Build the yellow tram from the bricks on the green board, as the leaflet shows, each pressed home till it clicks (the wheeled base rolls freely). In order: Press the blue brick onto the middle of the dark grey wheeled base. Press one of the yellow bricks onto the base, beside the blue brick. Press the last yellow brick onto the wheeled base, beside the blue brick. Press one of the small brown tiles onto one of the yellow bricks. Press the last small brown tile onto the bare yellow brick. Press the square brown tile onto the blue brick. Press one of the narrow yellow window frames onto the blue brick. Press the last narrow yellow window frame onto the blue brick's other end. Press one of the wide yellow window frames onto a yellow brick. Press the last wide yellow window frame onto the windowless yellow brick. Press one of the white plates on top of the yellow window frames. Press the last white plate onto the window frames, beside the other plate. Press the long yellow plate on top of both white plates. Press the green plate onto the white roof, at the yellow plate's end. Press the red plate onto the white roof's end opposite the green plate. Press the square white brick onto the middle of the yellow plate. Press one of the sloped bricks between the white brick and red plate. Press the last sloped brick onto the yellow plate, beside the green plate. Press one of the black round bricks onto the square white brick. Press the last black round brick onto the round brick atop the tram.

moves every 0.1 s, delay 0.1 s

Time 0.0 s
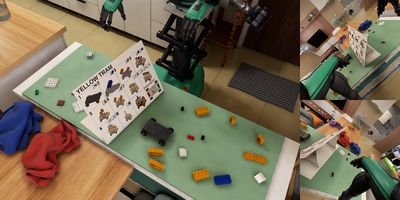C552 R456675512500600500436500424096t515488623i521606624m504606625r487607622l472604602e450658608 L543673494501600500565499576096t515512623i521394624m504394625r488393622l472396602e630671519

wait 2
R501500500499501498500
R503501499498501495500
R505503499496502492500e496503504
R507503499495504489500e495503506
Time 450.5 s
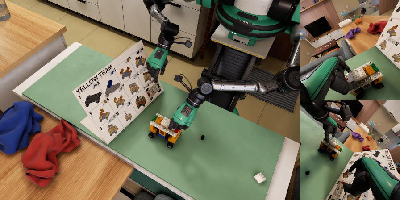C552 R508704449500600501447501415023t515520624i515573626m507544574r490540566l479539560e502671552 L522720394479597512553501584015t515474624i515433625m507455563r490457556l478458551e632672413

hold
hold
Lt502475491i504525490
L501503500t502472490i505529489
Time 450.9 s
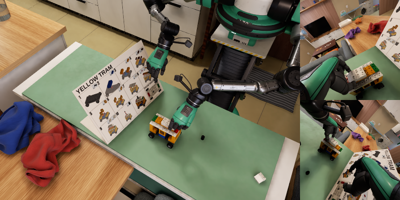C552 R508704449500600501447501415023t515520624i515573626m507544574r490540566l479539560e502671552 L522720394479597512554501584014t515473624i515433625m507455563r490457556l478458551e632672413

L501505500t502471489i505529488
L501507500500500500500
L500509500
L500510500
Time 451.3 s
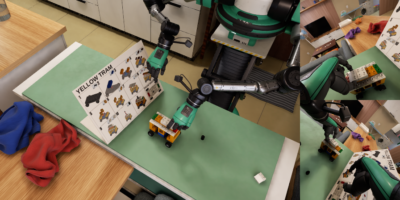C552 R508703449500600501447501415023t515520624i515573626m507544574r490540566l479539560e502671552 L522721394478597511553502585014t518474624i526435625m507455563r490457556l478458551e632672414

L500511499
L501512499t501469489
L501514499
L501514499
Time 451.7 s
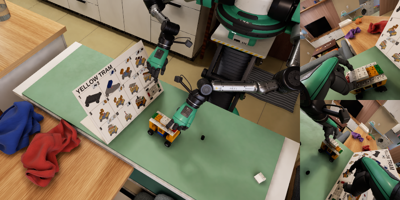C552 R508703449500600501447501415023t515520624i515573626m507544574r490540566l479539560e502671552 L522722394478597511553502585014t518475624i527436625m507455563r490457556l478458551e632673414

L501514499i493525490
L502514499
hold
Lt505471489i502528488
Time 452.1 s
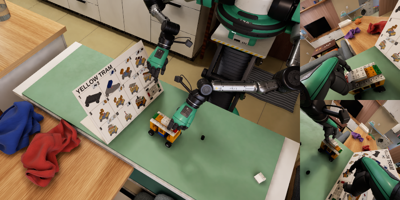C552 R509703449500600501447501415023t515520624i515573626m507544574r490540566l479539560e502671552 L522722395478597512554502584014t512473624i516434625m507455563r490457556l478458551e632673414

hold
hold
hold
L501509500
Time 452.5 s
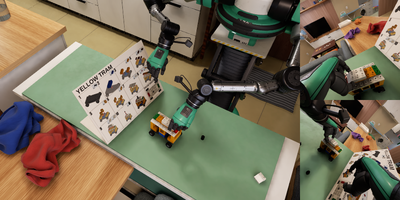C552 R509703449500600501447501415023t515520624i515573626m507544574r490540566l479539560e502671552 L522722394478597512554502584014t511474623i515434624m507455563r490457556l478458551e631673414

L501504500
L500499501
L500495501t505477494i503521493
L500495501t502492498i501507498
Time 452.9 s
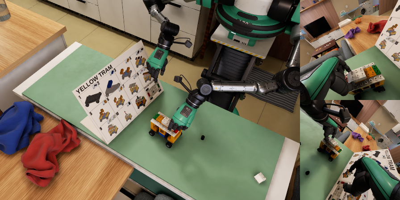C552 R508704449500600501447501415023t515520624i515573626m507544574r490540566l479539560e502671552 L522721394479597512554501584015t511474623i516434625m507455563r490457556l478458551e631672414

Lt500500499i500499500
Lt500501500i500498500
Lt500501500
Lt500502500i500498500
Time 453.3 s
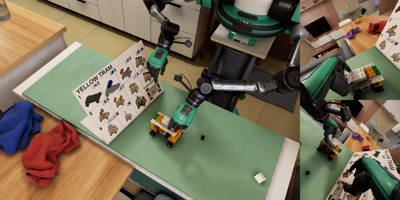C552 R508703449500600501447501415023t515520624i515573626m507544574r490540566l479539560e502671552 L522720395479597512554501584018t511477624i516432625m507455563r490457556l478458551e631672414

Lt500502500i500497500
Lt501502500i500498500
R500498500 L500499501t501502500m500501502r500501502l500501501
R498491500 L500494500t502502500i499499500m500501506r500502503
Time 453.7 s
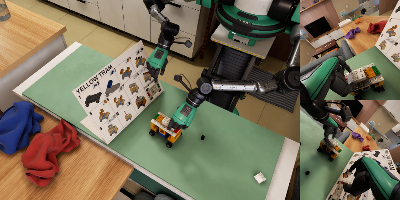C552 R508703449500600501447501415023t515520624i515573626m507544574r490540566l479539560e502671552 L522720395479597512554501584021t512479623i516429625m507455563r490457556l478459551e631672414

R493483499 L500488500t502501501i499498501r501503505l501502505
R484475498 L501485500t502500501m499500506r500501506l501501504
R475469497 L501485500t502500501m499500506r500500504
R469466497 L504484498500499500500r500499503l500500502e503492494
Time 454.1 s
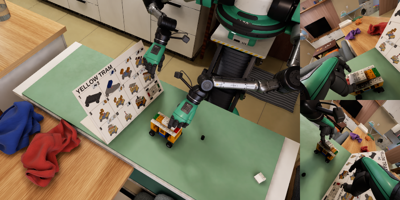C552 R502693448500600501447501415023t515520624i515573626m507544574r490540566l479539560e500668550 L522714395479597512553501584023t514480624i515427626m506456571r490459563l478460556e632670413

R466466497 L509482496500497500500t501502500i500498500m500500502r500500502
R465466496 L521482491499493498500i500497500m500500501r500500502l500500502
R465466496 L533482486499489497500m500500501
R468469496 L541487482499487497500r500500501l500500502
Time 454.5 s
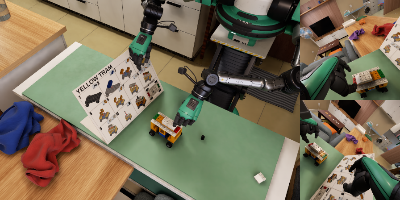C552 R486679446501600501447501415023t515520624i515573626m507544574r490540566l479539560e497664545 L530707391480598508545502589026t515481624i515424626m506456574r490459565l478460558e637668409

R473473497 L545492480499486497500r500501501e530497491
R479480498499500501500 L546499478499486497500l501500501e530498493
R486487499 L545506477500486496500e528499495
R493493499 L543512477500485496500e526502498
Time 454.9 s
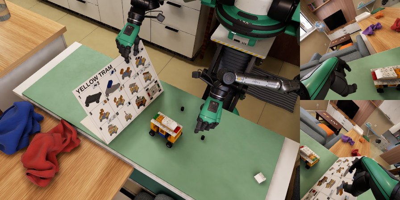C552 R477670445500600500448500415023t515520624i515573626m507544574r490540566l479539560e496662541 L550706381483598503525501597026t515481624i515424626m506456574r490460566l479460559e650667406

L542515477500485496500e524503499
L541517477500486496500l500501500e523502500
L541519477500486497500e522502501
L541518477500485497500
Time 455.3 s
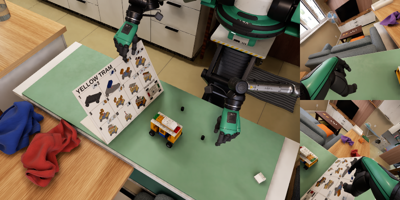C552 R476669445500600500447500415023t515520624i515573626m507544574r490540566l479539560e496662540 L568713371487599500504501600026t515481624i515424626m506456574r490460566l479461559e661668406

L541518477500485496500
L541518477500486496500
L540518476501486497500
L540518476501486497500
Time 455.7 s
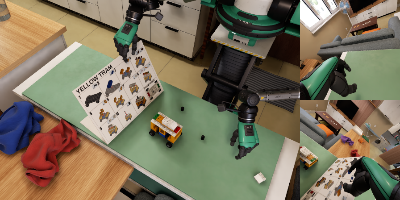C552 R476669445500600500447500415023t515520624i515573626m507544574r490540566l479539560e496662540 L586721361492600498482500598026t515481624i515424626m506456574r490460566l479461559e669670408

L541518477501486496500e513498502
L541518477501485496500e511497501
L539520478501486497500
L534522481501487497500
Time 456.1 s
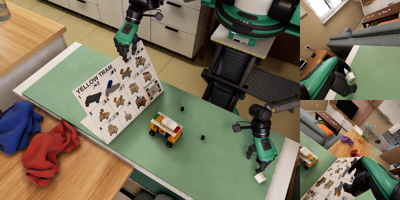C552 R476669445500600500447500415023t515520624i515573626m507544574r490540566l479539560e496662540 L603729351497600499462500592026t515481624i515424626m506456574r490460566l479461559e674669409

L527522484501489498500
L516520490501493499500
L507517495500496499500
L502509499
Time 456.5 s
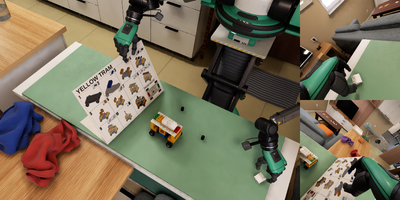C552 R476669445500600500447500415023t515520624i515573626m507544574r490540566l479539560e496662540 L611738347500600500451500587026t515481624i515424626m506456574r490460566l479461559e673672410

L501502500
hold
hold
L499504501500504500500
L499508502500507500500
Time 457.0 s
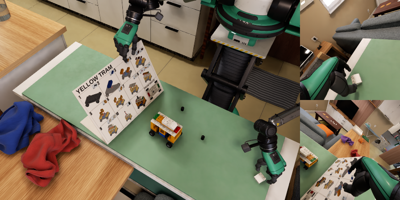C552 R476669445500600500447500415023t515520624i515573626m507544574r490540566l479539560e496662540 L612739347500600500451500587026t515481624i515424626m506456574r490460566l479461559e673672410

L499511501500506500500
L500513500
L500512501
L500508501
